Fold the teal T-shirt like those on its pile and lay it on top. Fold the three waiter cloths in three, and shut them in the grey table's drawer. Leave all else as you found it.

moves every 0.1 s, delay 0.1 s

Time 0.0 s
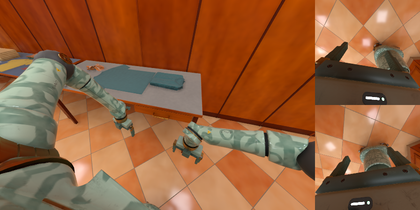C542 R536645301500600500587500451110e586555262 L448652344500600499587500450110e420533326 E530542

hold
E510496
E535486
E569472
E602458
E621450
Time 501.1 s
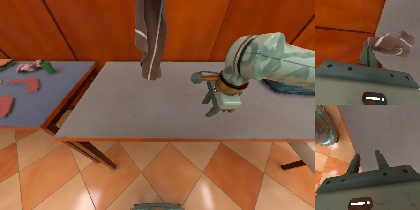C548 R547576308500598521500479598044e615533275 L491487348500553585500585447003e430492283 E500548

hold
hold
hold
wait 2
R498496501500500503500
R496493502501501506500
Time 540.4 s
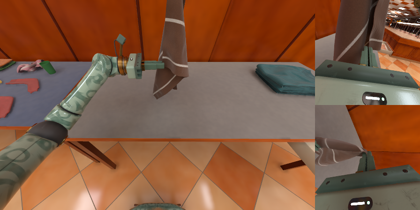C548 R515487347513550586507413549002e571490281 L506548340600500505505500400002e414577283 E500548

hold
hold
hold
hold
hold
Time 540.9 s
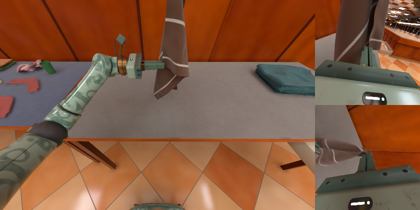C548 R515487347513550586507413549002e571490281 L506548340600500505505500400002e414577283 E500548

hold
hold
hold
hold
hold
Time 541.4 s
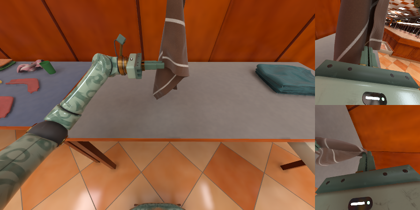C548 R515487347513550586507413549002e571490281 L506548340600500505505500400002e414577283 E500548

hold
hold
hold
hold
hold
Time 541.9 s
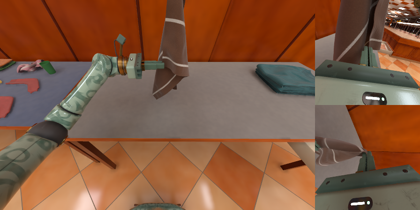C548 R515487347513550586507413549002e571490281 L506548340600500505505500400002e414577283 E500548

hold
hold
hold
hold
hold
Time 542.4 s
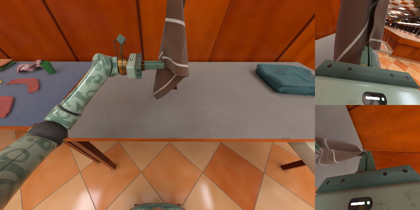C548 R515487347513550586507413549002e571490281 L506548340600500505505500400002e414577283 E500548

hold
hold
hold
hold
hold
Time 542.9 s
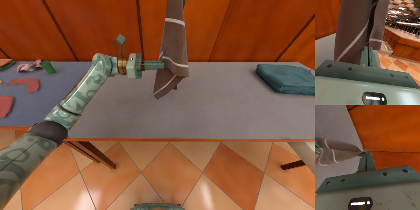C548 R515487347513550586507413549002e571490281 L506548340600500505505500400002e414577283 E500548

hold
hold
hold
hold
hold
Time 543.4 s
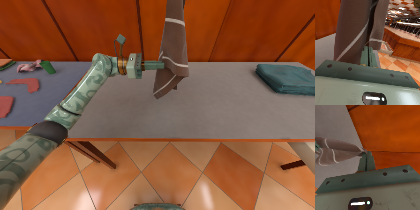C548 R515487347513550586507413549002e571490281 L506548340600500505505500400002e414577283 E500548

hold
R501500501 L497496500501499502500
R502500502 L494493501502498504500
R503501503500499500500 L492490501503497506500
R503501503 L491489501504496507500
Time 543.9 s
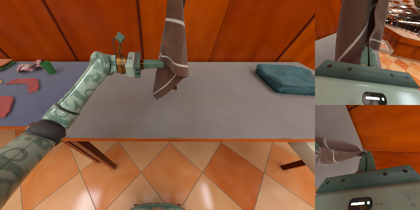C548 R515487348513550586507413550002e572490281 L505546340600504507507502400002e411574283 E500548

R503501503500499500500 L490489501504496508500
R503501503 L489488501504496508500
R504501504499499500500 L488486503504496509500
R505502504 L488486503505496510500
R505502505 L488485503505495510500
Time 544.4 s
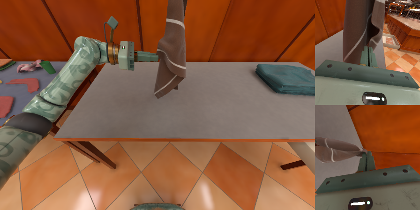C548 R517488350511551585507414551002e573492282 L499540341597518515513511401002e404564285 E500548

R504502505500499500500 L487484504505494510500
R505502506 L487484504506494511500
R506502506499499500500 L486484505506494512500
R506502506499498500500 L486483505506494513500
R505502506 L486482506506494513500
